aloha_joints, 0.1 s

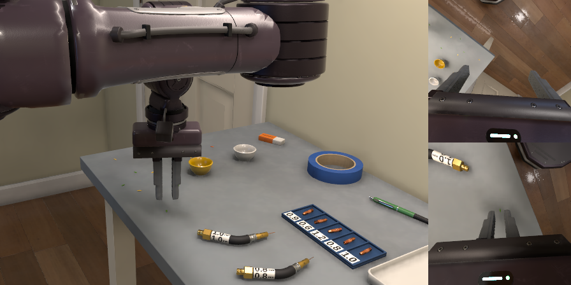R joints 90 43 -96 102 -84 -2 116, 469 -183 43, 0 0 -100, -54 84 0, 16. L joints 141 14 -130 83 -75 51 147, 529 123 293, 0 0 -100, 0 100 0, 110. Torso joints 662. Camera -202 -575 452, 84 38 -38, 42 -91 3
[2.456, 0.252, -2.275, 1.443, -1.305, 0.888, 2.568, 1.00, 1.565, 0.758, -1.674, 1.780, -1.461, -0.028, 2.022, 0.15, 0.662]

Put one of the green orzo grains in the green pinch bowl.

[2.457, 0.251, -2.275, 1.441, -1.306, 0.889, 2.567, 1.00, 1.571, 0.757, -1.694, 1.779, -1.445, -0.026, 2.018, 0.15, 0.662]
